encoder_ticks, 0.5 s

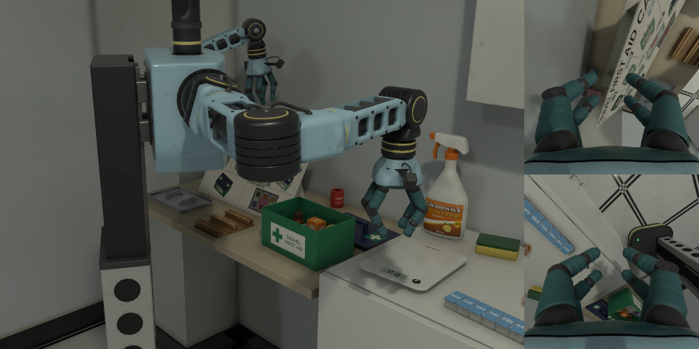R joints 73 89 -70 122 -89 93 42, 375 -370 253, 0 0 -100, -99 17 0, 29, tips 19 -23 131, 19 23 131, -19 23 131, -19 -23 131. L joints 118 106 -97 108 -93 104 -133, 343 530 325, 14 2 -99, -69 -71 -11, 37, tips 18 27 131, 19 -27 131, -19 -26 131, -19 27 131. Torso joints 771. Base. Camera -83 -1276 669, 22 93 -31, 97 -23 0
2881,3061,1247,3434,1035,3101,2531,29,19,-23,131,19,23,131,-19,23,131,-19,-23,131,3395,3257,944,3277,993,3230,535,37,18,27,131,19,-27,131,-19,-26,131,-19,27,131,771,0,0,2048

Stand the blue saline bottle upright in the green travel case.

2881,3061,1247,3434,1035,3102,2531,29,19,-23,131,19,23,131,-19,23,131,-19,-23,131,3314,3169,894,2883,1013,3079,537,37,18,26,131,19,-27,131,-19,-27,131,-19,27,131,771,0,0,2048
